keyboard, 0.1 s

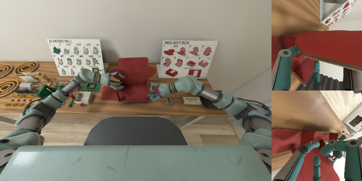R 99 532 330, -70 70 14, -71 -69 -11, 10, tips 0 1 146, 17 9 109, -16 9 109. L -102 510 429, 90 41 14, 30 -83 46, 61, tips 0 39 147, 32 -18 147, -34 -19 147. Base. Head 0 55. Camera 617, 0 82 57, 100 0 0

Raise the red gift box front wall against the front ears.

R> w6 k1 x1 L> z17
